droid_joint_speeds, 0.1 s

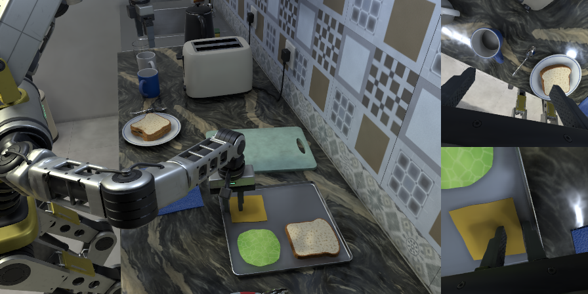R joints 113 59 -122 92 -82 76 -36, 476 -355 17, 5 -2 -100, -91 41 -6, 26. L joints 135 37 -119 70 -58 103 -152, 486 272 263, 0 0 -100, 0 -100 0, 110. Torso joints 335. Base. Camera 143 -919 718, 37 70 -61, 88 -48 -1

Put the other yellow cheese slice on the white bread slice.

[0.00, 0.02, 0.00, 0.03, -0.03, -0.03, 0.03, 0.94, 0.00, -0.01, 0.00, -0.01, 0.00, 0.00, 0.00, 0.00, 0.000, 0.000, 0.000, 0.00]
